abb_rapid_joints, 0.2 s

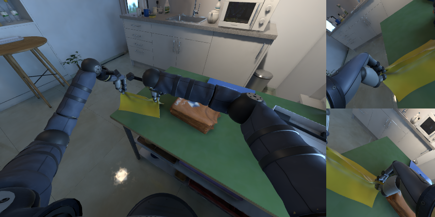R joints 83 -1 -84 76 44 -87 86, 600 113 81, 3 7 -100, 99 -15 2, 0, tips 16 30 124, 23 44 123, 6 42 123, -10 43 56, -22 42 51. L joints 46 39 -19 89 49 -83 7, 637 313 81, 1 -7 -100, -98 20 -2, 0, tips 18 -33 123, 23 -46 124, 5 -41 122, -10 -42 56, -22 -42 51. Torso joints 530. Base. Camera 130 12 502, 68 9 -72, 14 -99 0
T_ROB_R: MoveAbsJ [83.3,-1.5,-84.3,75.9,44.1,-87.0,86.2], vmax, fine, tool0;
T_ROB_R: g_MoveTo 0.0;
T_ROB_R: Set_thumb [16.0,30.4,123.5];
T_ROB_R: Set_index [23.4,43.9,123.5];
T_ROB_R: Set_middle [5.9,42.1,122.7];
T_ROB_R: Set_ring [-10.1,43.4,55.7];
T_ROB_R: Set_little [-21.9,41.9,50.8];
T_ROB_L: MoveAbsJ [46.1,38.6,-19.4,88.6,49.4,-83.1,6.5], vmax, fine, tool0;
T_ROB_L: g_MoveTo 0.0;
T_ROB_L: Set_thumb [18.2,-32.9,123.0];
T_ROB_L: Set_index [23.4,-46.2,124.3];
T_ROB_L: Set_middle [5.4,-41.0,122.4];
T_ROB_L: Set_ring [-10.4,-42.3,56.1];
T_ROB_L: Set_little [-21.8,-41.6,51.1];
Set_torso [529.8];
Set_base [0.0,0.0,0.0];

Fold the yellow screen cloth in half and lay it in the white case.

T_ROB_R: MoveAbsJ [85.9,-1.5,-81.7,76.1,46.1,-89.6,84.4], vmax, fine, tool0;
T_ROB_R: Set_thumb [18.9,61.7,110.5];
T_ROB_R: Set_index [17.4,31.5,116.9];
T_ROB_R: Set_middle [3.7,32.4,115.8];
T_ROB_R: Set_ring [-10.2,43.7,55.6];
T_ROB_R: Set_little [-21.3,41.1,51.5];
T_ROB_L: MoveAbsJ [50.3,38.6,-19.4,88.6,50.4,-87.1,7.2], vmax, fine, tool0;
T_ROB_L: Set_thumb [18.9,-61.8,110.1];
T_ROB_L: Set_index [17.2,-31.8,116.4];
T_ROB_L: Set_middle [4.1,-31.8,116.1];
T_ROB_L: Set_ring [-10.6,-42.6,56.0];
T_ROB_L: Set_little [-21.2,-40.8,51.8];
